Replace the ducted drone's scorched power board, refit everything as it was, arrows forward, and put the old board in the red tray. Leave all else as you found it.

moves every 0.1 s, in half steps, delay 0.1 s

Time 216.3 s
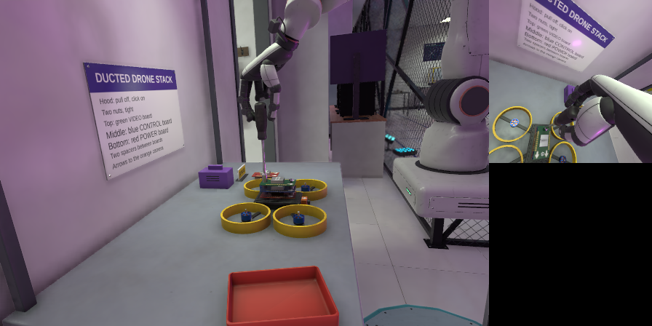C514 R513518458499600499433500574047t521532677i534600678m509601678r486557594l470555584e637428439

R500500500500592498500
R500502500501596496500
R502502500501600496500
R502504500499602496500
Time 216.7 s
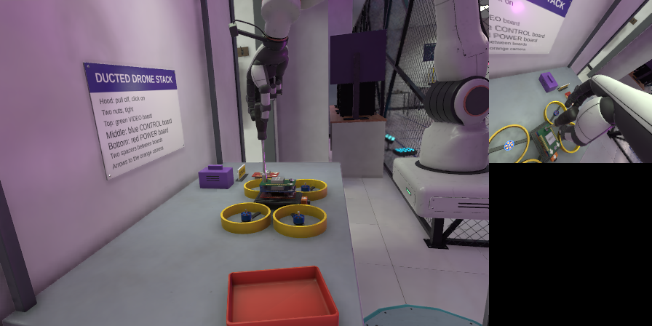C514 R513518458498600499487500599047t521532677i534600678m509601678r486557594l470555584e623429437

R502504500499602496500
R502502502499604496500t500506500i500494500m500495500
R502502502497604495500
R502504500497594495500t500501500i500499500m500499500
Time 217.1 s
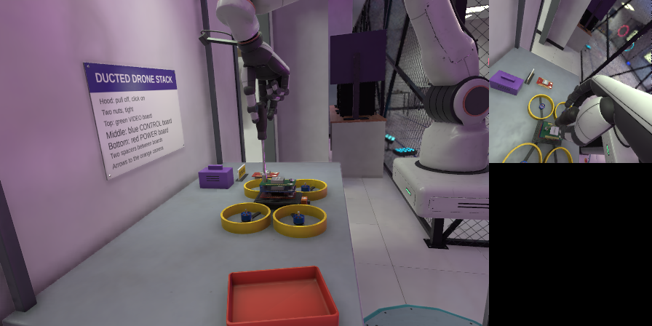C514 R513518459498600501567501574042t522535677i534597678m509598678r486557594l470555584e595440437

R502504500496576497500t500505499i499497499m500497499r500500499l500500499
R502502500498550498500t500501500i500497500m500498500r500500501l500501500
R504498501498528500500t500504500i500495500m500495500
R502500500498510500500t500498500i500496500m500496500r500500501l500500501
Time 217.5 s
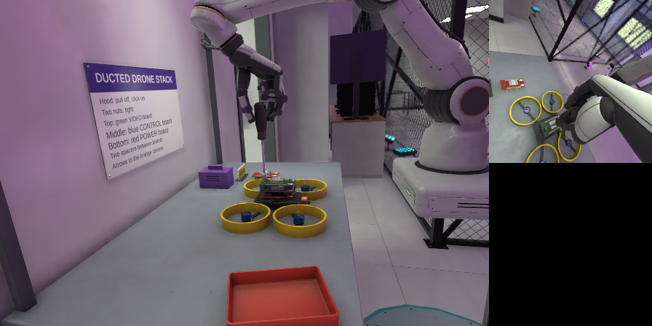C514 R513518459500600501595500532034t522539676i534593678m509595678r486557594l470556584e586446441

Ri500495500m500495500
Ri500495500m500495500
Ri500495500m500495500
Ri500495500m500495500
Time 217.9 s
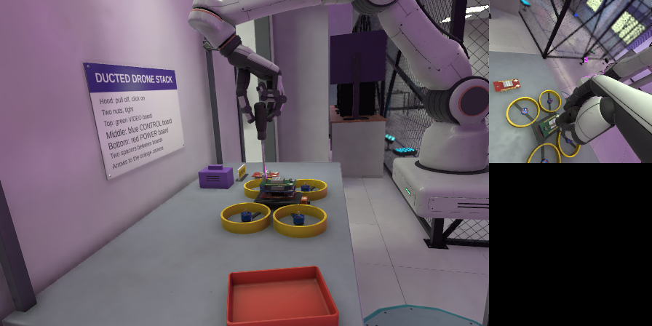C514 R513518459500600500595500530030t522537676i534588678m509589678r486557594l470555585e585446441

R504498501500490500500i500495500m500495500
R502496500500468500500t500502500i500499500m500499500
R502496500500442500500t500510499i499498499m500498499r500501498l501500498
R504496501500416502500t501517497i499496498m500496498r500500496l501501496
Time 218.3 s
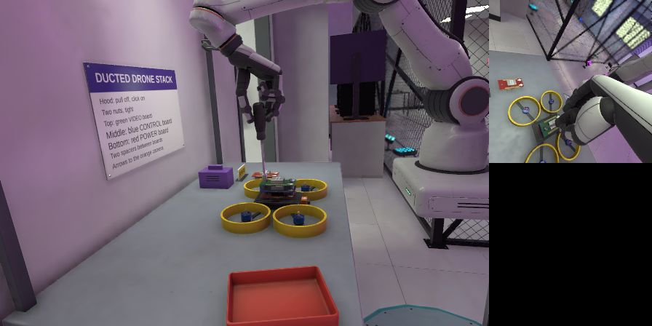C514 R513518459500600500589500545029t522535677i534585678m509586678r486557594l470555585e589444439

R504496499502402502500t501519495i499492497m500493496r500500496
R504496499502396502500m499492496r500500496l501501496
R502494500502394502500t500518496i498489497m499489496r500500496l501501496
R504494501501398504500r500500496
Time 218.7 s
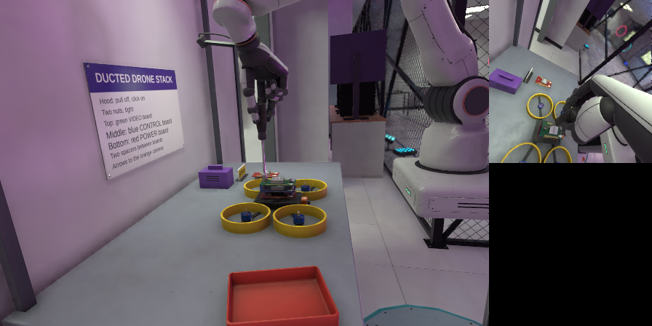C514 R513518459501600499535500594025t522539676i534585678m509586678r486557589l470557580e609433436

R504494501501402504500r500501496l500501497
R504494501501402504500m500491496r500501496l500500497
R504494503501400504500
R504492503501412504500t501519495r499501496l500501497
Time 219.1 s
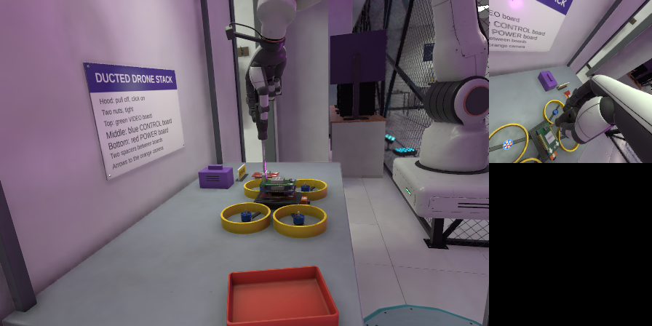C514 R513519458501600500461501592025t521538677i534584678m509585678r487558584l470557576e631428439

R504492503499424504500
R504494503499434504500
R504494503499442504500r500502498l500501498
R502494502499450504500
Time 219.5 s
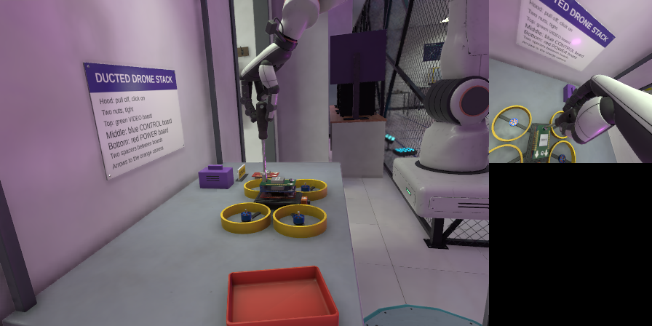C514 R513519458501600500418501557025t521538677i534584678m509585678r486558581l469559573e643428439

R501494504499454504500
R501496504500458502500r499502499
R501496504500460502500
R501496504500458502500
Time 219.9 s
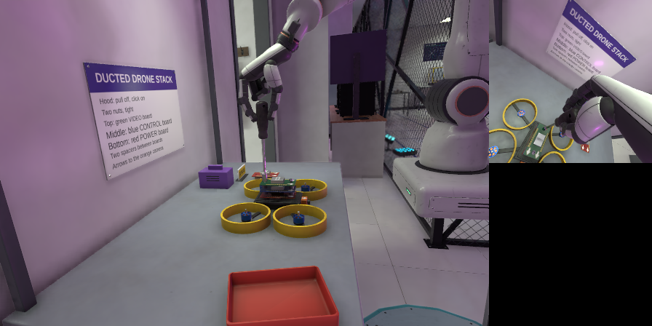C514 R513518458501600501403501526025t521538677i534584678m509586678r486561579l469559572e644428439

R501496504498458502500
R502496502498458502500
R502496502498456502500
R502496502498456502500
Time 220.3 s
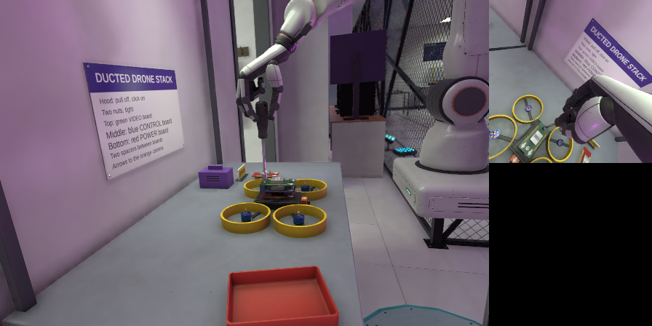C514 R513518458501600501400501494025t521538677i534584678m509586678r485561579l469559572e641428439

R500496502498456502500
R500496502500448502500
R502496502500440502500
R502498502498436500500
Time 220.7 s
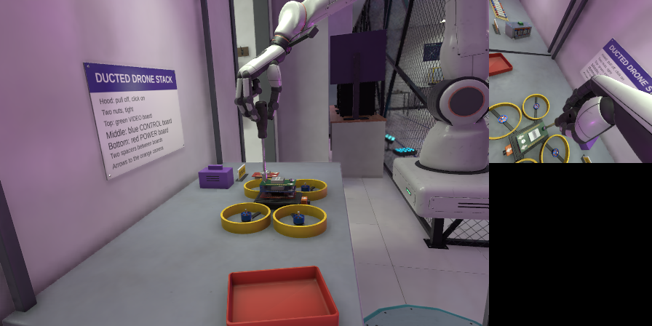C514 R513518458500600501409500458025t521538677i534584678m509586678r485561579l469559572e633428442

R500498502498430500500
R500498502498422500500
R502500502498412498500
R502500500500410498500
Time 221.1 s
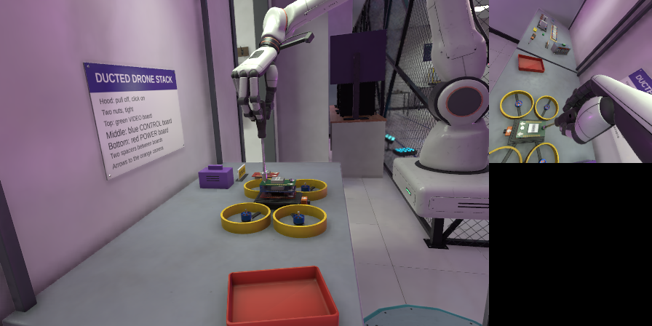C514 R513518459499600501445500416025t522538677i534584678m509586678r485561579l469559572e617431450

R502502500500406498500
R502502500499420496500
R502502500499438496500t501516496i499492497m500492497
R502500500499466496500t500507499i499497499m500497499
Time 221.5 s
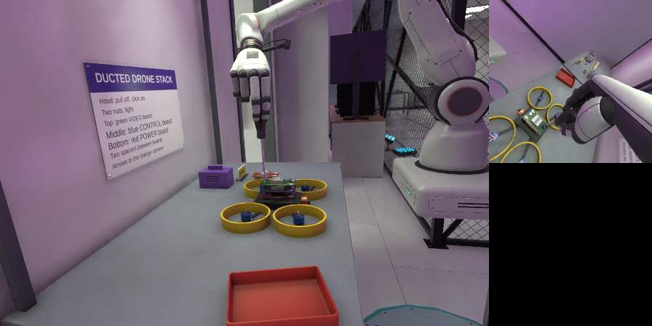C514 R513518459498600500506500400025t522538677i534584678m509585678r485561579l469559572e600439455

R502498500501496496500t500499500i500501500m500501500
R504498501500516498500t500499500
R504498501500526498500t500499500i500502500m500502500
R502496500500540500500t500498500i500502500m500502500
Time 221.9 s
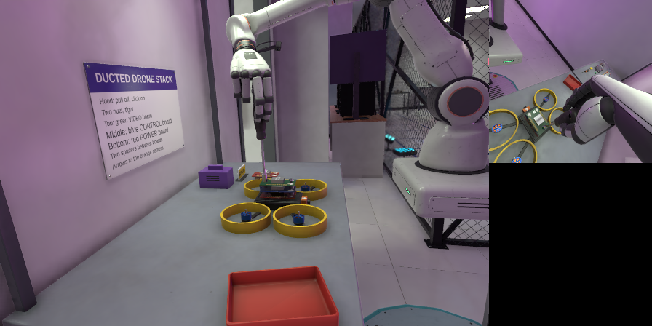C514 R513519459500600500510500401029t521536677i534586678m509587678r485561579l469559572e600439455

R502496500500554500500t500496500i500505500m500505500r500500501l500500501
R504494501500572502500t500492499i500515499m500513499r500499502l500499502
R504496501500588502500t500494500i500513500r500497508l501497507
R504496501500592502500t500499500m500507500r500498505l502495507
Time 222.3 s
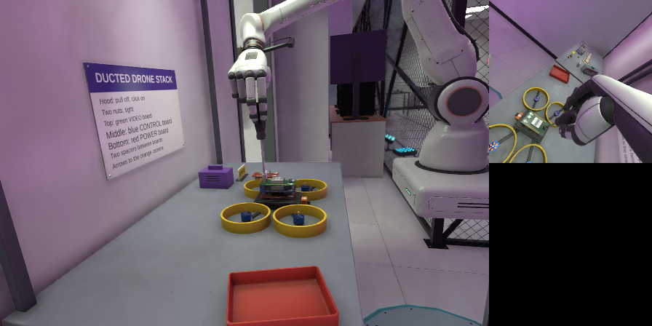C514 R513518459501600500471500404039t521532677i534592678m509593678r485561580l468559573e610434452

R504496499500586502500t500503500i500502500r500498509l501498507
R504496499499580504500r500499507l500500504
R504496499501570504500r500499506l500501504
R504496499502560502500
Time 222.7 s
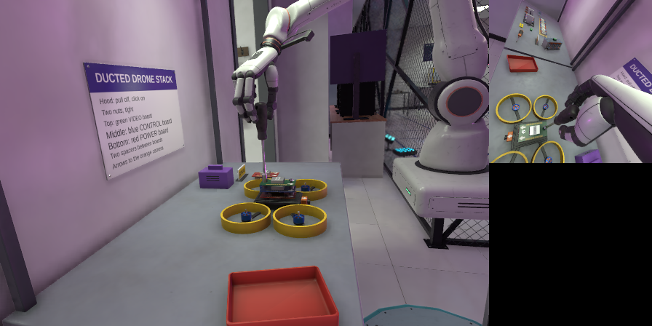C514 R513518458501600499415500447047t521532677i534601678m509600678r486558591l469556582e631428443

R502496498502556502500r500500502l501500502
R502498500502554502500l501500502
R502498498502548500500
R502498498502544500500
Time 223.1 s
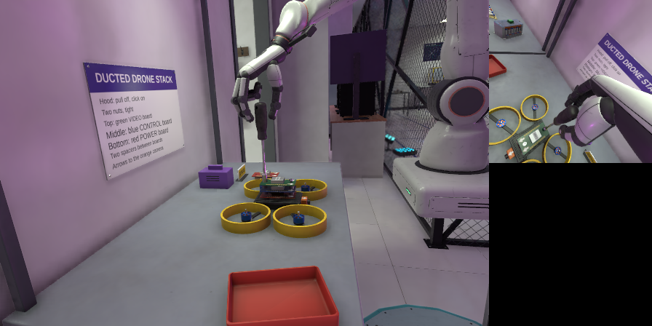C514 R513518459500600499401500487047t521532677i534601678m509600678r486557594l470556584e640428439

R502498500502542500500
R502498500502542500500
R502500498502542500500
R502500498502542500500
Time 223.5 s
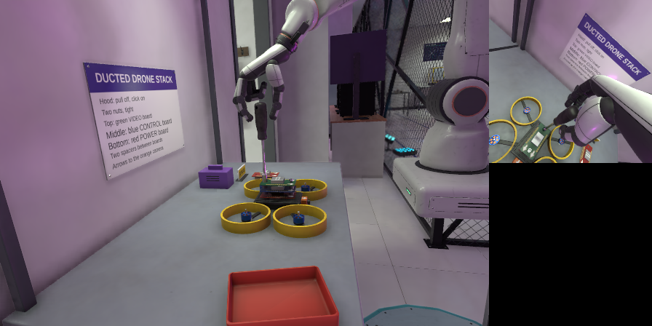C514 R513518458500600499402500519047t521532677i534601678m509600678r486557594l470556585e644428438

R500498498502542498500
R500498500502542498500
R502500500502544498500
R502500500502550498500
